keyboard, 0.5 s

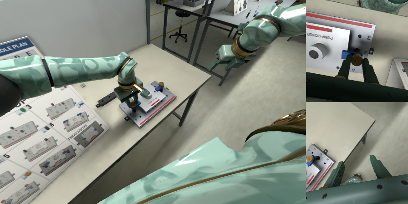R 290 320 422, -3 92 39, 100 1 5, 64. L -98 448 325, -1 100 1, -76 0 -65, 28. Base. Camera 1391, 0 80 59, 100 0 0

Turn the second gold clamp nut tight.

L> e7 x28
